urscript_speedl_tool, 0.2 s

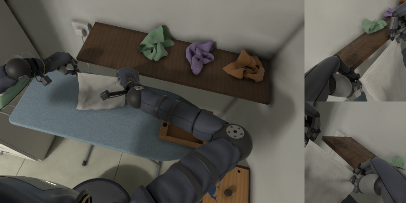R -83 726 473, -23 93 29, -14 -33 93, 0, tips 20 56 121, 23 63 126, 5 36 118, -10 43 56, -22 42 51. L -274 723 517, 33 93 16, -53 33 -78, 0, tips 17 -40 125, 24 -49 125, 6 -43 123, -10 -43 56, -22 -42 51. Base. Camera 1833, 6 88 47, 100 -7 0

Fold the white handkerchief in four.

speedl(in_tool([0.012, 0.059, -0.107, 0.05, -0.01, -0.01]), a=5) # right
rq_move(255) # right
set_thumb([0.000, 0.000, 0.000]) # right
set_index([0.000, 0.000, 0.000]) # right
set_middle([0.000, 0.000, 0.000]) # right
set_ring([0.000, 0.000, 0.000]) # right
set_little([0.000, 0.000, 0.000]) # right
speedl(in_tool([0.013, -0.057, -0.105, -0.06, -0.01, 0.00]), a=5) # left
rq_move(255) # left
set_thumb([0.000, 0.000, 0.000]) # left
set_index([0.000, 0.000, 0.000]) # left
set_middle([0.000, 0.000, 0.000]) # left
set_ring([0.000, 0.000, 0.000]) # left
set_little([0.000, 0.000, 0.000]) # left
set_base([0.000, 0.000, 0.00])
